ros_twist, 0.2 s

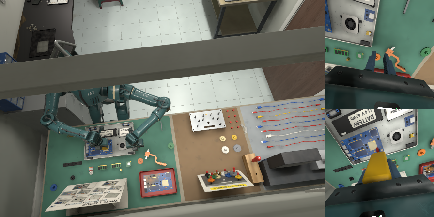R 409 159 184, 2 0 -100, -17 98 -1, 42. L 372 375 132, 0 0 -100, -26 97 0, 22. Base. Camera 659 643 1529, -39 -9 -92, -14 99 -3

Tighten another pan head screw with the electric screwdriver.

right_twist: {linear: {x: -0.142, y: -0.175, z: 0.023}, angular: {x: 0.00, y: 0.00, z: 0.00}}
right_gripper: {position: 0.032}
left_twist: {linear: {x: 0.000, y: 0.000, z: 0.000}, angular: {x: 0.00, y: 0.00, z: 0.00}}
left_gripper: {position: 0.022}
cmd_vel: {linear: {x: 0.000, y: 0.000}, angular: {z: 0.00}}
